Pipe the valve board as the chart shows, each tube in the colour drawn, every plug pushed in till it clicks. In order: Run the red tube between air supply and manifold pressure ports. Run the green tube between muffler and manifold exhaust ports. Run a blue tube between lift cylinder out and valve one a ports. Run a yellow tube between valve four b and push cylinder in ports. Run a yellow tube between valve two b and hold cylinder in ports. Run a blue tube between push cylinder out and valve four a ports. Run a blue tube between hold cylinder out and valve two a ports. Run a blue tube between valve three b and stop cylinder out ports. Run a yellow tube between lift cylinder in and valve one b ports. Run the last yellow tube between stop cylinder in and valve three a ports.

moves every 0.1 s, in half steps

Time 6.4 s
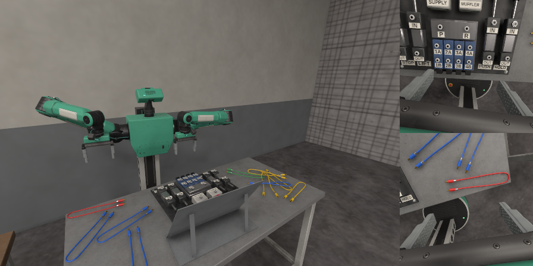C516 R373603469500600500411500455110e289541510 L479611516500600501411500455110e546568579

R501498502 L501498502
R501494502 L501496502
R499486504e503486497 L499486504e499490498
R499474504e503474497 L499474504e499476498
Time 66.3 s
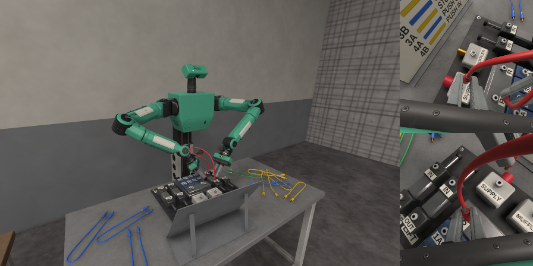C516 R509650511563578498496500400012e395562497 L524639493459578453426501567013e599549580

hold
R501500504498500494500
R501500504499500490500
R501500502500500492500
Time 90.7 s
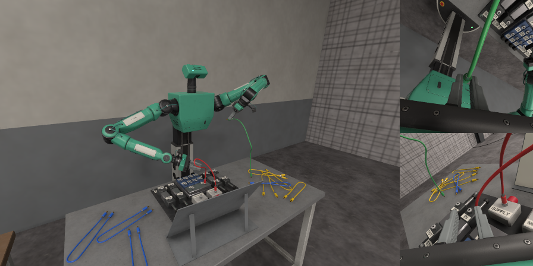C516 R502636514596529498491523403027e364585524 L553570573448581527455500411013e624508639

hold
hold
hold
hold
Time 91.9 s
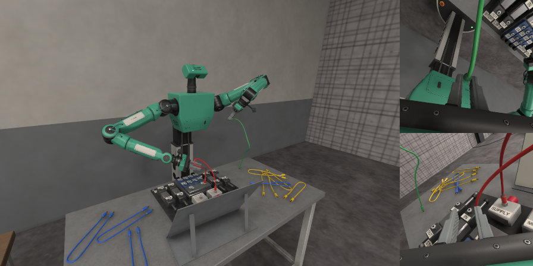C516 R502636514596529498491523403027e364585524 L553570573448581527455500411013e624508639

hold
hold
hold
hold
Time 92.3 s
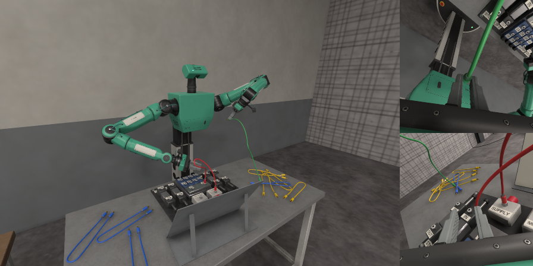C516 R502636514596529498491523403027e364585524 L553570573448581527455500411013e624508639

hold
hold
hold
hold
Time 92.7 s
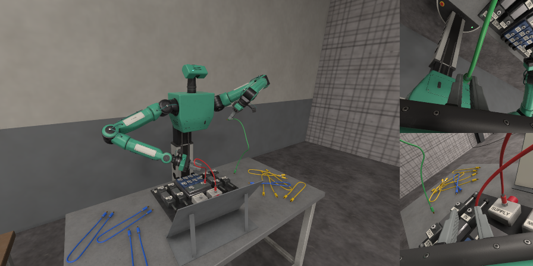C516 R502636514596529498491523403027e364585524 L553570573448581527455500411013e624508639

hold
hold
hold
hold
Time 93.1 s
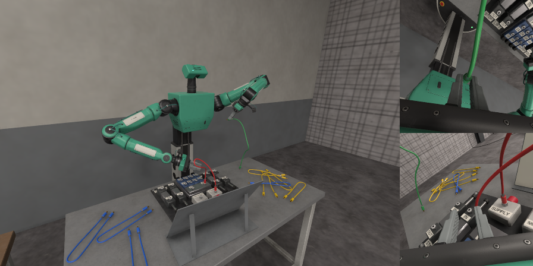C516 R502636514596529498491523403027e364585524 L553570573448581527455500411013e624508639

hold
hold
hold
hold
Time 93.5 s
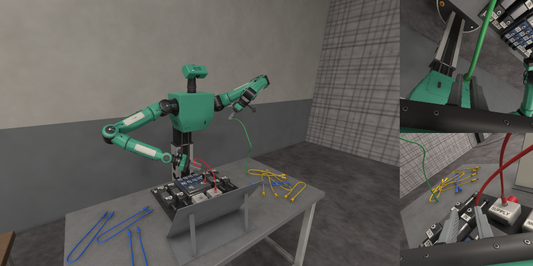C516 R502636514596529498491523403027e364585524 L553570573448581527455500411013e624508639

hold
hold
hold
hold
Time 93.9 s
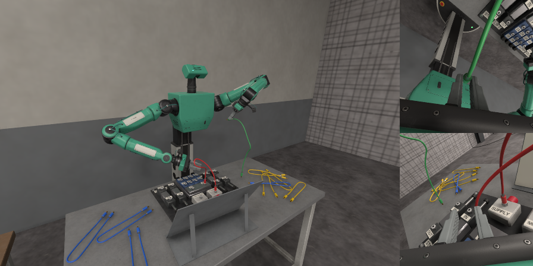C516 R502636514596529498491523403027e364585524 L553570573448581527455500411013e624508639

hold
hold
hold
hold
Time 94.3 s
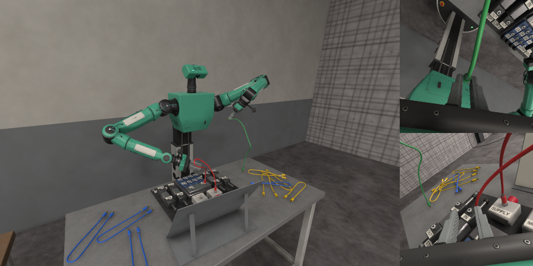C516 R502636514596529498491523403027e364585524 L553570573448581527455500411013e624508639

hold
hold
hold
hold
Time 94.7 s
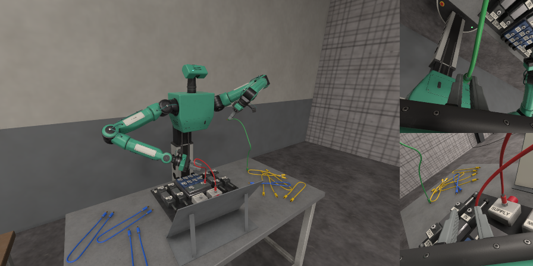C516 R502636514596529498491523403027e364585524 L553570573448581527455500411013e624508639

hold
hold
hold
hold
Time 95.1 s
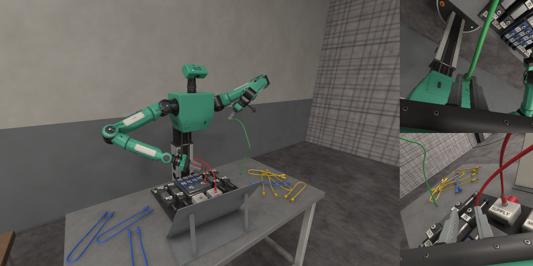C516 R502636514596529498491523403027e364585524 L553570573448581527455500411013e624508639

hold
hold
hold
R501498504500500500504
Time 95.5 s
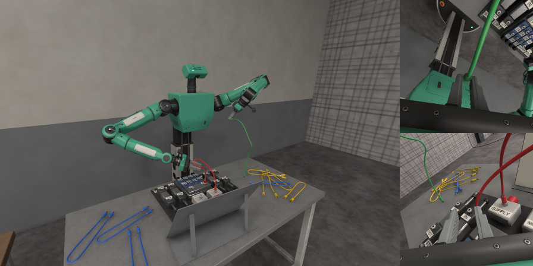C516 R502636514596529498491523403030e364585524 L553570573448581527455500411013e624508639

R514492512499498503500
R531486526496492508500
R552484540493486513500
R567486548493484517500e567496439
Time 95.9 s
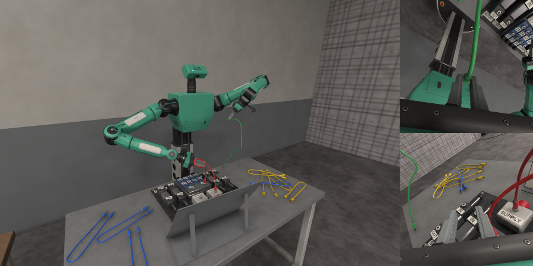C516 R511633519594535503496519402031e370584518 L553570573448581527455500411013e624508639

R576496556492480521500e583510438
R580510563488478523500e602516437
R584518566486478523500e619520438
R585518564485478526500e629518443
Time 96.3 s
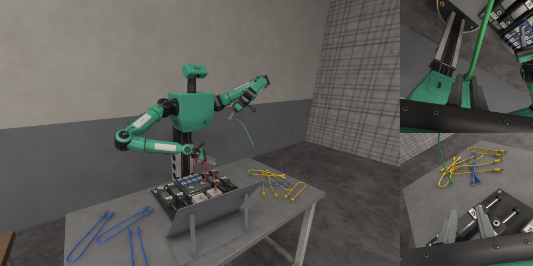C516 R528636532585551514509511401031e390588505 L553570573448581527455500411013e624507639

R581514565486478528500e635512449
R577506564486478528500
R572504563484480528500
R571502560483480526500
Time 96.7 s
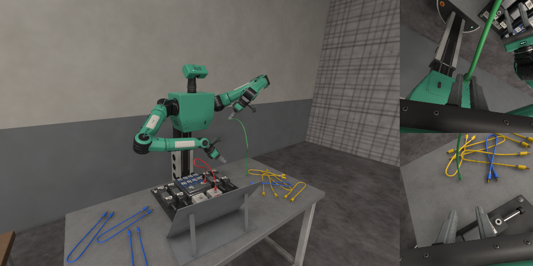C516 R545638545570569519523504403031e420589496 L553570573448581527455500411013e624508639

R567510554486482523500
R562522545489488518500
R547530531493494511500
R531528518
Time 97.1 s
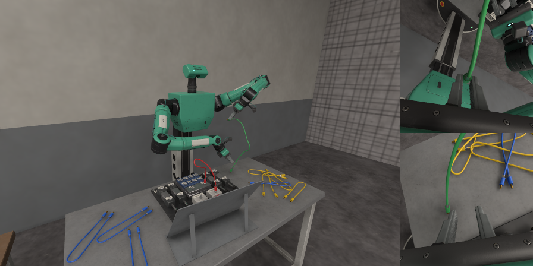C516 R558643553560578519531500405031e444589496 L554570573448581526455500411013e624507639

R513518508
R503506503500500500500
R498500501
hold
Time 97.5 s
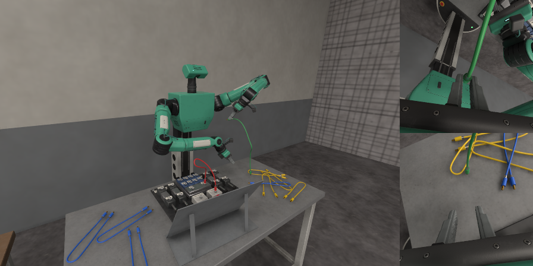C516 R559645554560578519531500405031e447590497 L553570573448581526455500411013e624507639

hold
hold
R496498501
R496498499
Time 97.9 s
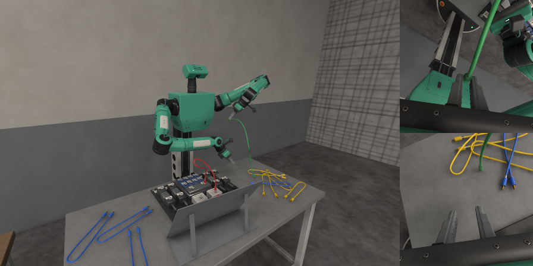C516 R559645553560578519531500405031e447590497 L553570573448581526455500411013e624508639

R496498499
hold
hold
hold
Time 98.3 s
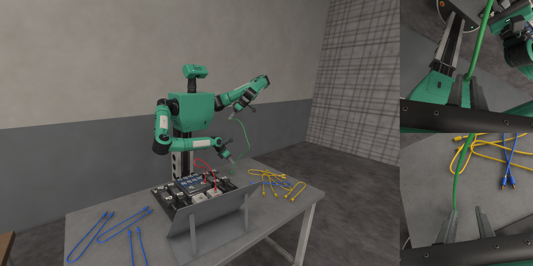C516 R559645553560578519531500405031e447590496 L553570573448581526455500411013e624508639

hold
hold
hold
hold
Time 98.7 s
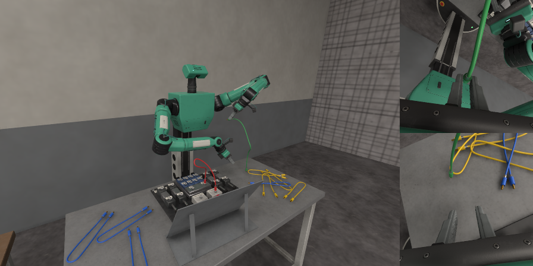C516 R559645553560578519531500405031e447590496 L553570573448581526455500411013e624508639

hold
hold
hold
hold
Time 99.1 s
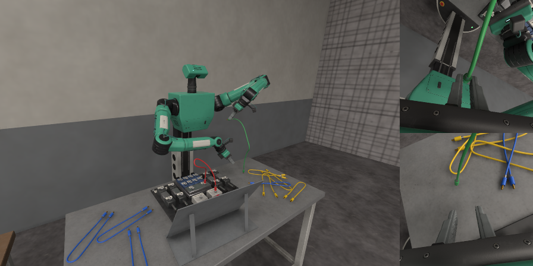C516 R559645553560578519531500405031e447590496 L553570573448581526455500411013e624508639

hold
hold
hold
hold
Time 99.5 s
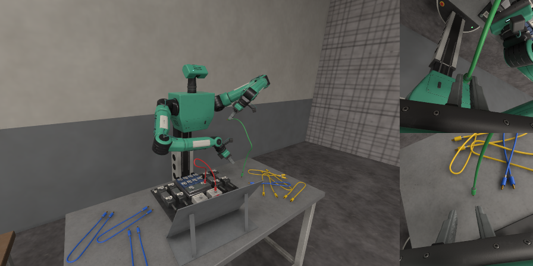C516 R559645553560578519531500405031e447590496 L553570573448581526455500411013e624508639

hold
hold
hold
hold
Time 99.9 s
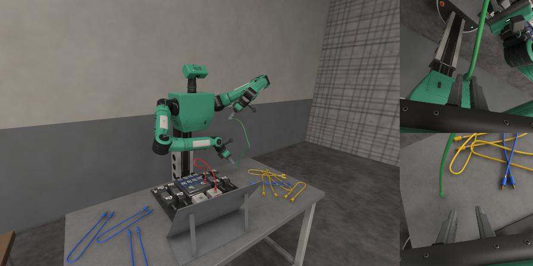C516 R559645553560578519531500405031e447590496 L553570573448581526455500411013e624508639

hold
hold
hold
hold
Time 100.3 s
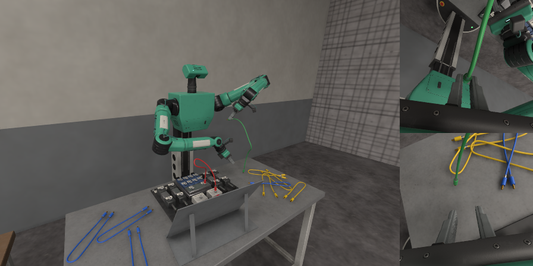C516 R559645553560578519531500405031e447590496 L553570573448581526455500411013e624508639

hold
hold
hold
hold
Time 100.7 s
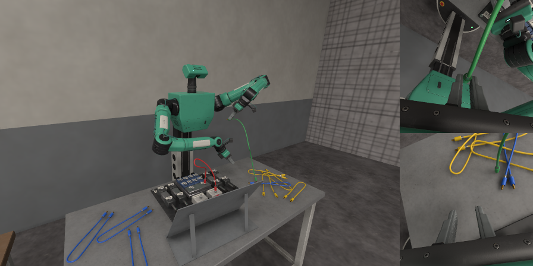C516 R559645553560578519531500405031e447590496 L553570573448581526455500411013e624508639

hold
hold
hold
hold
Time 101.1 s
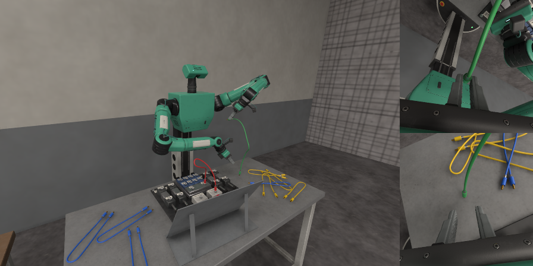C516 R559645553560578519531500405031e447590496 L553570573448581526455500411013e624508639

hold
hold
hold
hold
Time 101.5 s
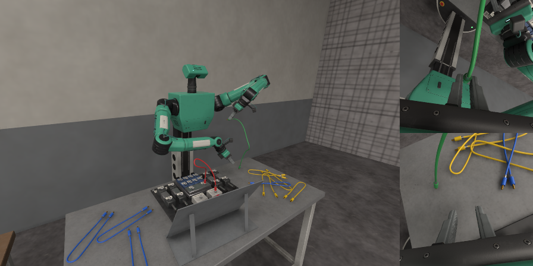C516 R559645553560578519531500405031e447590496 L553570573448581526455500411013e624508639

hold
hold
hold
hold
